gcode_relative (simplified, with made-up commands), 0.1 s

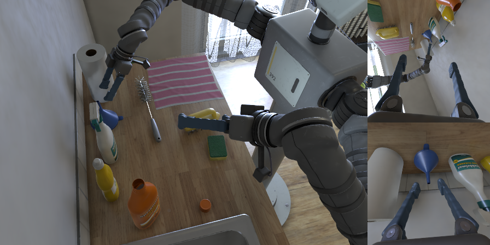R 674 -279 1076, 53 0 -85, 0 100 1, 51. L 503 163 1328, 33 -75 -58, 87 1 49, 122. Camera 720 510 1866, -25 -54 -80, -91 41 0

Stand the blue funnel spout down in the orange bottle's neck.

T1 G91 G1 X5.9 Y-0.4 Z-10.5 A0.0 B0.0 C0.0 S48.4
